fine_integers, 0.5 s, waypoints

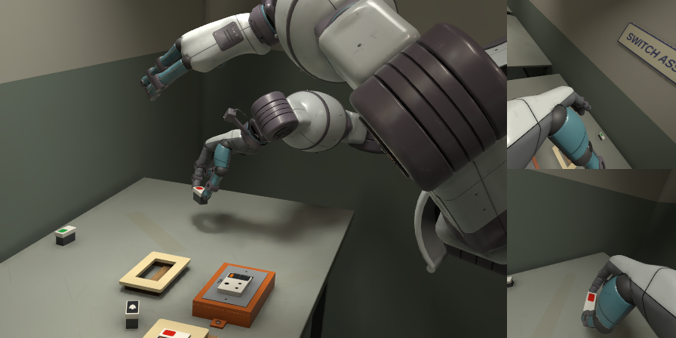R 762 44 954, 24 34 -91, 84 -54 2, 22, tips 21 28 153, 24 87 155, 9 55 79. L 614 317 1264, 72 -43 -55, -34 -90 26, 119, tips 21 14 152, 30 -130 154, 6 -130 154. Base. Camera -47 1185 1420, 49 -82 -28, -85 -53 7
76239,4393,95410,-25446,-14004,-5621,2239,2116,2817,15284,2419,8683,15470,899,5510,7872,61380,31693,126388,24453,-2715,12106,11900,2137,1351,15194,2994,-12957,15361,578,-13007,15449,0,0,0

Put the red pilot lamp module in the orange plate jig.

60832,17339,95462,-20569,-19439,-4496,740,2556,5714,14485,2687,5954,14649,899,5610,7872,61386,31730,126396,24453,-2712,12111,11900,2134,1349,15194,2993,-12955,15362,578,-13005,15449,0,0,0
